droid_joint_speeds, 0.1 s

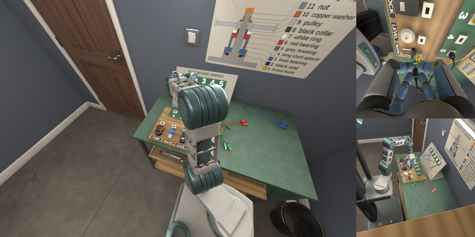R joints -61 23 13 108 60 69 20, 420 178 169, -7 -45 -89, 81 -55 21, 20, tips 0 -19 158, 18 0 157, 0 20 158, -20 0 158. Torso joints 561. Base. Head 20 52. Camera 11 189 706, 58 21 -79, 33 -94 0

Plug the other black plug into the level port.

[-0.46, 0.35, 0.17, 0.31, -0.76, -0.62, 1.53, 0.97, 0.000, 0.000, 0.000, 0.000, 0.000, 0.000, 0.000, 0.000, 0.000, 0.012, 0.000, -0.005, 0.000, 0.000, 0.000, 0.00, 0.00, 0.00]
